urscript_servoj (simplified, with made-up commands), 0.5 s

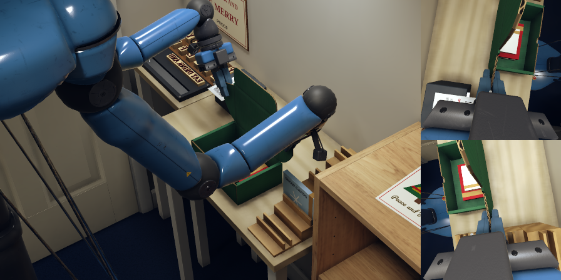R joints 7 23 81 30 -101 -83, 583 -167 158, 7 49 -87, 99 -13 0, 7. L joints 0 34 62 30 -99 -94, 619 104 157, -7 -50 -86, -99 13 0, 7. Torso joints 772. Base. Camera -327 -1095 1284, 45 62 -65, 77 -64 -7
right: servoj([0.1244, 0.3945, 1.4078, 0.5312, -1.7653, -1.4470])
right: rq_move(236)
left: servoj([-0.0012, 0.5945, 1.0754, 0.5272, -1.7245, -1.6342])
left: rq_move(236)
set_torso([0.772])
set_base([0.000, 0.000, 0.0000])

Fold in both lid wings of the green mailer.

right: servoj([0.1169, 0.2996, 1.5567, 0.5117, -1.7050, -1.2357])
left: servoj([-0.0003, 0.4802, 1.2762, 0.5274, -1.6935, -1.4117])
set_base([0.000, 0.000, 0.0001])
